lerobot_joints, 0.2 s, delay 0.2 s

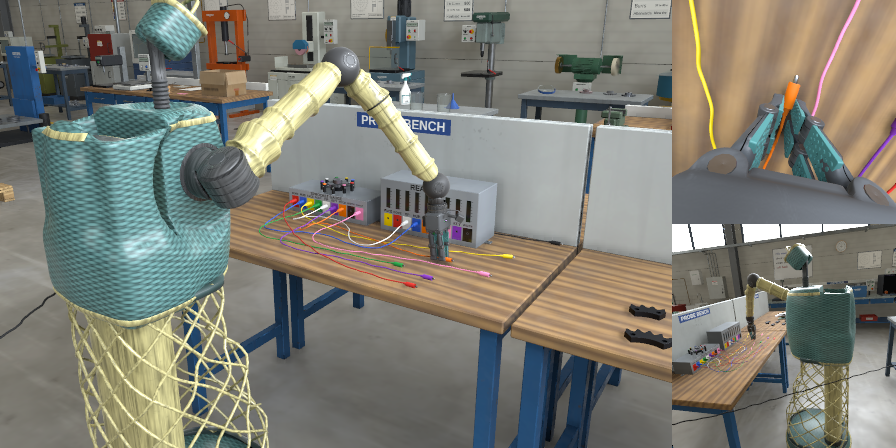R joints 121 -2 -28 98 39 -32 39, 734 -470 24, 0 -9 -100, -100 -4 0, 13. Torso joints 700. Base. Camera -948 -1403 774, 73 60 -32, 63 -78 -2
{"j1.pos": 121.2, "j2.pos": -1.6, "j3.pos": -27.8, "j4.pos": 97.7, "j5.pos": 39.0, "j6.pos": -31.6, "j7.pos": 39.4, "grip.pos": 11, "t1.pos": 700.3, "forward.pos": 0.0, "left.pos": 0.0, "turn_left.pos": 0.0}

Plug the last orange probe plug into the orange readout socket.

{"j1.pos": 126.1, "j2.pos": -1.7, "j3.pos": -26.3, "j4.pos": 98.9, "j5.pos": 33.7, "j6.pos": -32.5, "j7.pos": 31.3, "grip.pos": 0, "t1.pos": 700.4, "forward.pos": 0.1, "left.pos": 0.0, "turn_left.pos": 0.0}
